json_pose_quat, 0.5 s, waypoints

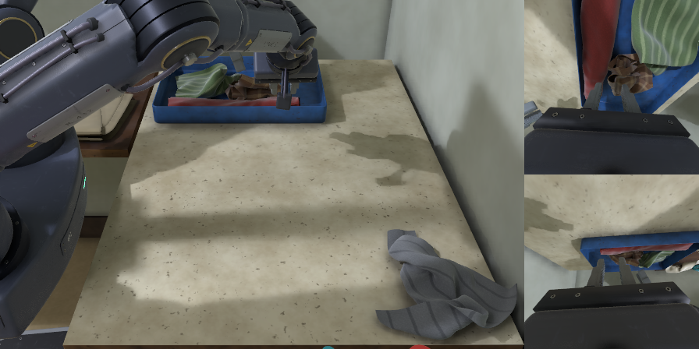R 548 227 129, 8 64 -77, -99 10 -2, 26. L 472 394 112, 31 -4 -95, 0 100 -4, 36. Base. Camera 398 -712 611, 9 80 -59, 99 -11 0
{"right": {"position": [0.548, 0.227, 0.129], "rotation": [0.261, -0.634, 0.694, 0.222], "gripper": 0.026}, "left": {"position": [0.472, 0.394, 0.112], "rotation": [0.156, -0.003, 0.988, -0.019], "gripper": 0.036}, "base": [0.000, 0.000, 0.000]}

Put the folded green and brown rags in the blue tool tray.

{"left": {"position": [0.488, 0.391, 0.069], "rotation": [0.199, 0.000, 0.980, -0.026]}}
